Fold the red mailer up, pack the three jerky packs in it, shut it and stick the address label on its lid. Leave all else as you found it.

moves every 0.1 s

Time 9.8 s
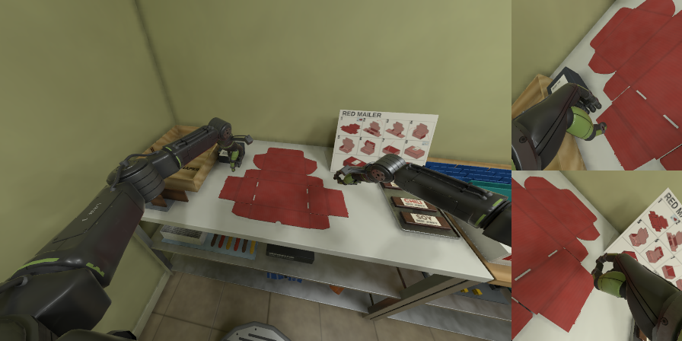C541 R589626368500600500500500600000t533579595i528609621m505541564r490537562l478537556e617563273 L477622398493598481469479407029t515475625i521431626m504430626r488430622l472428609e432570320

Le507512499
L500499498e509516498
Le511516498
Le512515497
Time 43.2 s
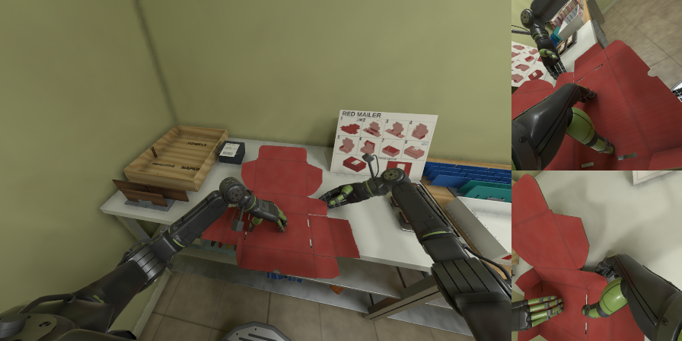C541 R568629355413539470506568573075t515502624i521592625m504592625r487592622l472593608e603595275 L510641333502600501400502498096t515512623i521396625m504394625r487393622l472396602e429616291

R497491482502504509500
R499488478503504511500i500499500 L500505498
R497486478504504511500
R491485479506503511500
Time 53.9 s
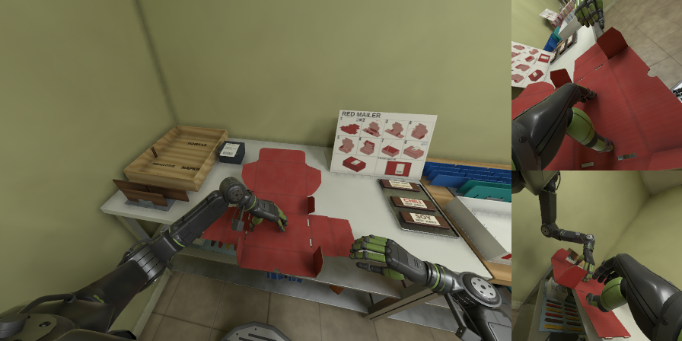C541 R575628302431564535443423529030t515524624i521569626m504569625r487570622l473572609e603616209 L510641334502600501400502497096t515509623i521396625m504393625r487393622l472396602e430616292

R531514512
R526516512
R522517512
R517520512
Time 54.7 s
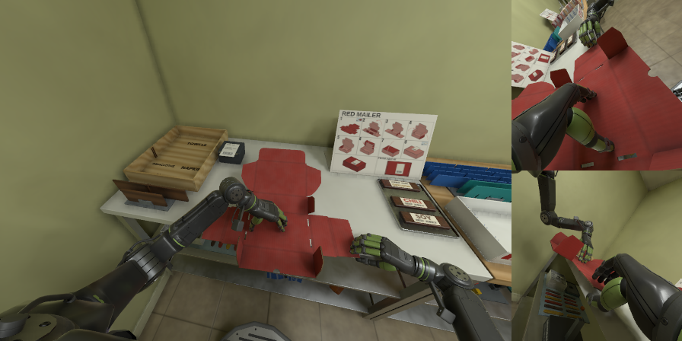C541 R582645312431564534443423529030t516524625i521569626m504569625r487570622l473572609e603619226 L510641334502600501400502498096t516509623i521396625m504394625r487393622l472396602e429616291

R480493506 Lt499499500
R492484502
R499478501t498501500 Lt499499500
R499477501
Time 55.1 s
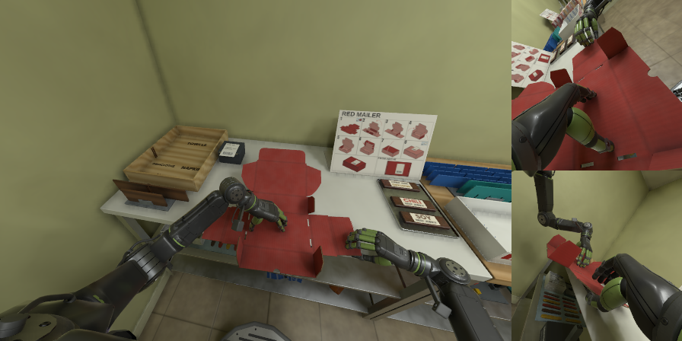C541 R579638313431564534443423529031t516523625i521569626m504569625r487570622l473572609e602619224 L510641334502600501400502497096t516509623i521396625m504394625r487393622l472396602e429616292

R496474501
R492472501t498502499
R490470501
R488470501t499503499 Lt499498500
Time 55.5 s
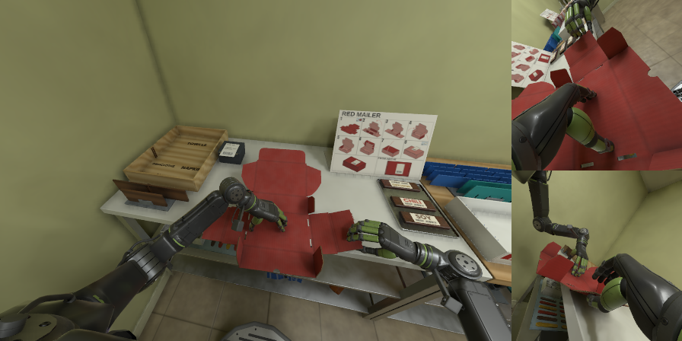C541 R576626314432564534443423529031t514523624i521569626m504569625r487570622l473572609e604618223 L510641334502600501400502497096t516509623i521396625m504394625r487393622l472396602e429616292

R484471501t500503500e506495497
R480473502
R477475503t501503500 Lt499497501
R475477503
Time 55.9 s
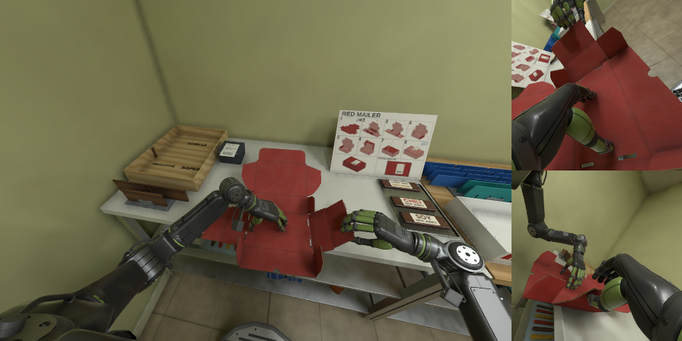C541 R567615315432564534443424529030t514524625i521569626m504569625r487570622l473572609e606616222 L510641334502600501400502497096t516510623i521396625m504394625r487393622l472396602e429616292

R473481503t502503499
R471484504
R469487504 Lt499498500
R472490503
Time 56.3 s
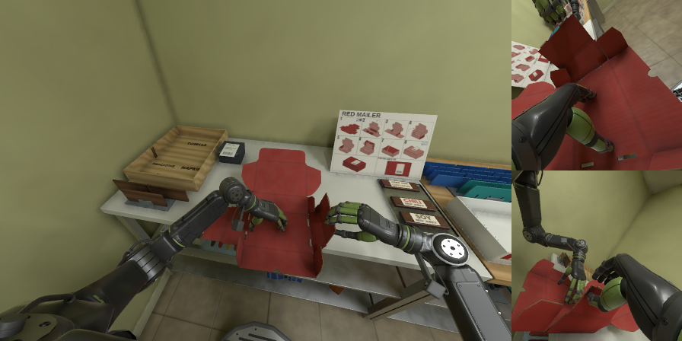C541 R554608316432564534443423529029t515525624i521569626m504569625r487570622l473572609e605617224 L510641334502600501400502497096t516509623i521396625m504394625r487393622l472396602e429616292

R495497500 Lm499499500
R520505497t501501500
R533512495 Lt499499500
R535516494t501500501
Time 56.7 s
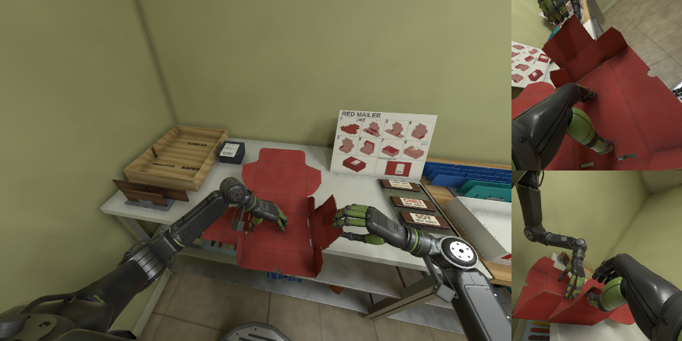C541 R563611315431564535443423529028t515526624i521569626m504569625r487570622l473572609e605617223 L510641334502600501400502498096t515510623i521396625m504394625r487393622l472396602e429616292

R537522493e505495492
R539528491t501499501 Lm500499501
R540525484t500499500
R537518480
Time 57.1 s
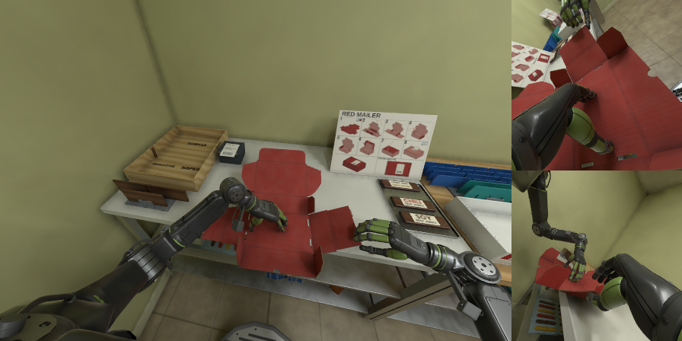C541 R580622309431564535443423529029t516525625i521569626m504569625r487570622l473572609e607615219 L510641333502600501400502498096t515510622i521396625m504394625r487393622l472396602e429616292

R523509486
hold
Lm500499501
hold
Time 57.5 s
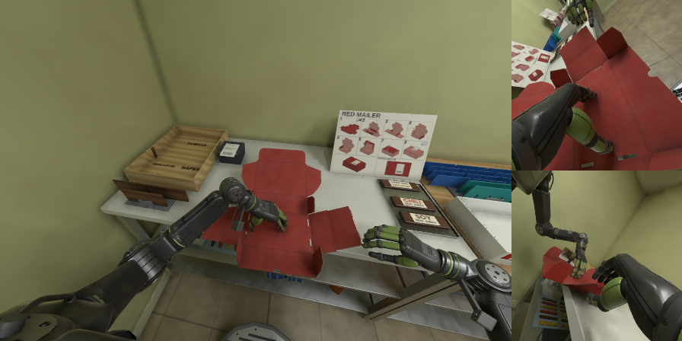C541 R584623307431564535443423529029t516525625i521569626m504569625r487570622l473572609e608614217 L510641334502600501400502497096t515510622i521396625m504393625r487393622l472396602e429616292

hold
hold
Lm500499502
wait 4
Lm499499500
Lt500498501
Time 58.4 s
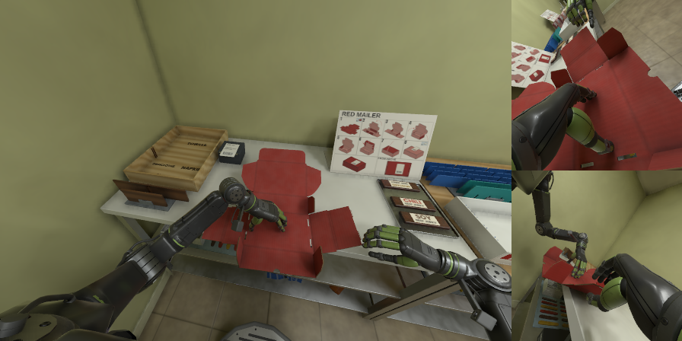C541 R584623307431564534443423529029t516525625i521569626m504569625r487570622l473572609e608614217 L510641334503600501400503497096t515509622i521396625m504394626r487393622l472396602e429616291

hold
hold
Lm500499500
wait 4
Lm500499501
hold
hold
Lt501499500
hold
hold
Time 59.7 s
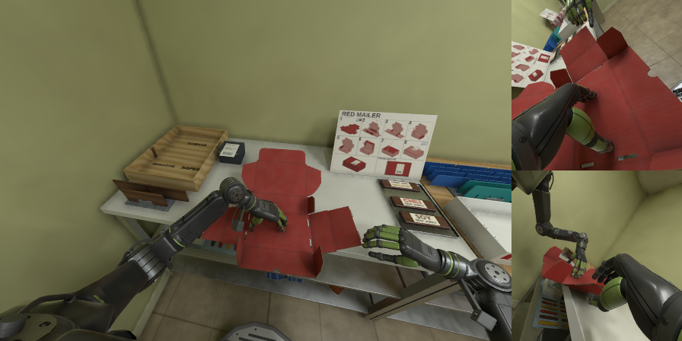C541 R584623307431564534443423529029t516525625i521569626m504569625r487570622l473572609e608614217 L510641334502600501400502498096t516509623i521396625m504394625r487393622l472396602e429616292

Lm500498501
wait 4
Lm499498500
hold
hold
R498500497t499499500i500501500l500501500
R489503482500501500500t499497500i500503500m500503500r500503500l500503500
R479506465500503499500
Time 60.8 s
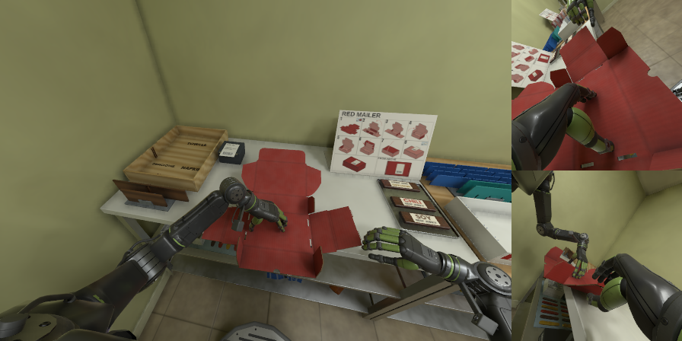C541 R582624304432564535443423529031t515524625i521570626m504570625r487571622l472573609e606615213 L510641333502600501400502498096t516510623i521396625m504394625r487393622l472396602e429616291

R474508459500504499500e482500449 Lm499498501
R472508461499505499500t500499500e478498452
R471509468499505500500e474498458
R470510474500505500500
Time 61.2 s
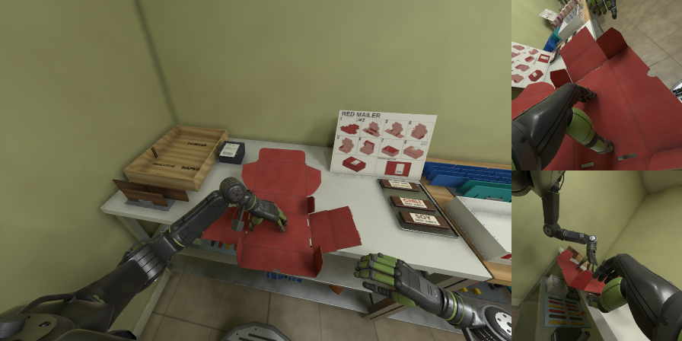C541 R572627289435566539444424534035t515522625i521572626m504572625r487573622l472575609e597614193 L510641334502600501400502498096t515509623i521396625m503394625r487393622l472396602e429616292

R466511485500507500500
R461512495500510500500
R458513500500511500500
R457513500500512500500
